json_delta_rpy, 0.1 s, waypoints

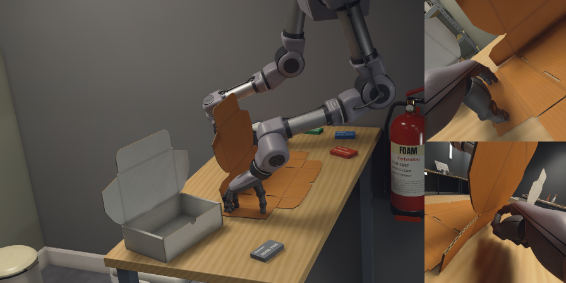R 292 -142 872, -34 43 -84, 20 90 38, 0, tips 33 78 94, 26 110 121, 5 40 64, -11 37 59, -27 36 55. L 296 190 867, -2 -6 -100, -86 50 -1, 74, tips 15 -1 125, 24 -88 126, 5 -92 125, -15 -91 122, -37 -91 108. Base. Camera 358 1825 1665, 1 -94 -34, -99 3 -11

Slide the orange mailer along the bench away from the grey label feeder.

{"right": {"position": {"x": -1.3, "y": -0.5, "z": -0.5}, "rotation": {"roll": -0.4, "pitch": 0.3, "yaw": -0.3}, "thumb": {"thumb_x": 0.0, "thumb_y": -0.1, "thumb_z": 0.0}, "index": {"index_x": 0.1, "index_y": 0.2, "index_z": -0.1}, "middle": {"middle_x": 0.0, "middle_y": 0.0, "middle_z": -0.1}, "ring": {"ring_x": -0.4, "ring_y": 0.0, "ring_z": -0.1}, "little": {"little_x": 0.3, "little_y": -0.3, "little_z": 0.1}}, "left": {"position": {"x": -6.2, "y": -0.8, "z": -13.1}, "rotation": {"roll": -1.3, "pitch": 0.2, "yaw": -0.5}, "grip": 0.63, "thumb": {"thumb_x": 0.2, "thumb_y": -6.6, "thumb_z": 0.8}, "index": {"index_x": 0.2, "index_y": 0.2, "index_z": 0.0}, "middle": {"middle_x": 0.0, "middle_y": 1.0, "middle_z": 0.9}, "ring": {"ring_x": 0.0, "ring_y": -0.9, "ring_z": 0.0}, "little": {"little_x": 0.1, "little_y": 0.0, "little_z": 0.2}}, "base": {"forward": 0.3, "left": -0.1, "turn_left": 0.0}}
